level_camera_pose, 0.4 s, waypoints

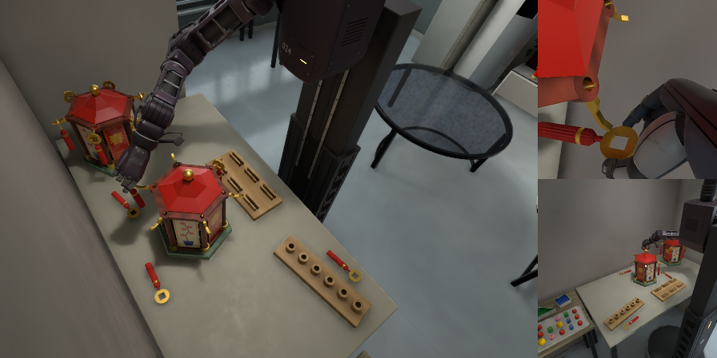R -282 692 494, -49 87 1, -3 0 -100, 22, tips 13 15 104, 12 62 105, 5 37 58, -8 34 52, -18 33 47. Base. Camera 910, 10 78 61, 99 -12 0
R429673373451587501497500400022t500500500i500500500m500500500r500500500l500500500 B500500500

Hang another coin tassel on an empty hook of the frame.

R432674373441581501497499400007t500504499i500496499l500500501
